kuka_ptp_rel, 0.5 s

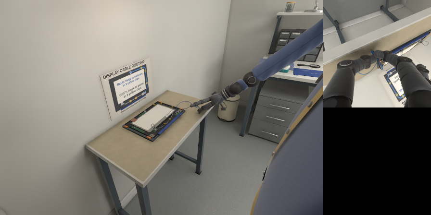R joints 73 82 -122 106 5 3 22, 666 -504 853, 64 45 -62, -7 84 53, 48, tips 0 -11 172, 15 1 171, -15 118 163. Torso joints 838. Base. Camera 164 330 1468, 61 -59 -52, -72 -70 -5

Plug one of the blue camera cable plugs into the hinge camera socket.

PTP_REL {A1 -0.01, A2 -0.12, A3 0.06, A4 -0.43, A5 -0.19, A6 0.91, A7 -0.41}
GRIP(59.0)
SET_thumb({thumb_x 0.0, thumb_y -17.8, thumb_z 9.0})
SET_index({index_x 0.0, index_y -7.6, index_z -8.8})
